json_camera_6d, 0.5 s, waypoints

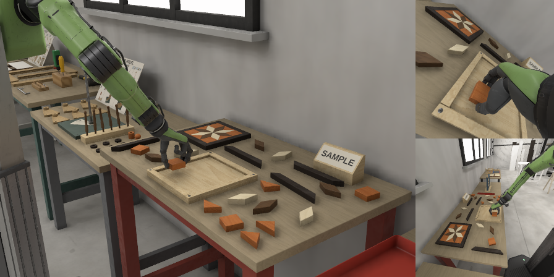R -110 80 1624, 3 95 31, 83 -20 52, 47, tips 15 15 124, 24 78 126, 6 78 125, -10 43 56. Base. Camera 683, -4 -94 -34
{"arm": {"position": [-0.110, 0.080, 1.624], "rotation": [-0.556, -0.238, 0.796, 0.830, -0.198, 0.521], "gripper": 0.047, "thumb": [0.015, 0.015, 0.124], "index": [0.024, 0.078, 0.126], "middle": [0.006, 0.078, 0.125], "ring": [-0.010, 0.043, 0.056]}, "base": [0.000, 0.000, 0.000]}

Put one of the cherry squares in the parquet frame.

{"arm": {"position": [-0.109, 0.088, 1.627], "rotation": [-0.554, -0.238, 0.797, 0.832, -0.197, 0.519], "gripper": 0.033, "thumb": [0.016, 0.027, 0.123], "index": [0.023, 0.072, 0.125], "middle": [0.006, 0.072, 0.124], "ring": [-0.010, 0.043, 0.055]}, "base": [0.000, 0.000, 0.000]}
